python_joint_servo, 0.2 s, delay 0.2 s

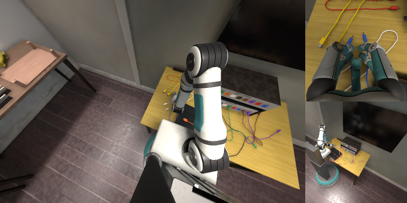R joints -31 48 139 22 -52 148, 479 165 808, 71 8 -69, -49 -65 -58, 24, tips 0 -22 147, 21 -7 147, 9 13 146, 12 -17 93, -15 -5 146. Torso joints 714. Base. Camera -2 211 1637, 39 16 -91, 37 -93 0
arm.servo_j([-0.536, 0.833, 2.428, 0.379, -0.914, 2.581])
arm.gripper.move(0.024)
arm.move_thumb(0.000, -0.022, 0.147)
arm.move_index(0.021, -0.007, 0.147)
arm.move_middle(0.009, 0.013, 0.146)
arm.move_ring(0.012, -0.017, 0.093)
arm.move_little(-0.015, -0.005, 0.146)
torso.move(0.714)
base.move(0.000, 0.000, 0.000)

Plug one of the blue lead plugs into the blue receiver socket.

arm.servo_j([-0.446, 0.845, 2.373, 0.289, -0.850, 2.547])
arm.move_thumb(0.000, -0.023, 0.147)
arm.move_middle(0.010, 0.013, 0.147)
arm.move_ring(0.012, -0.017, 0.094)
